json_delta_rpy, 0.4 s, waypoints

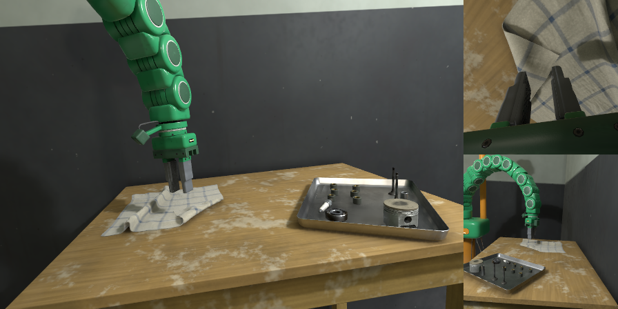R 353 621 817, 3 -1 -100, -84 54 -3, 28. Camera 415 1 985, 10 98 -16, 99 -12 -8

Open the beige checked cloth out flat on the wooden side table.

{"arm": {"position": {"x": -19.2, "y": 4.8, "z": -13.3}, "rotation": {"roll": 0.1, "pitch": 0.4, "yaw": 0.1}}}
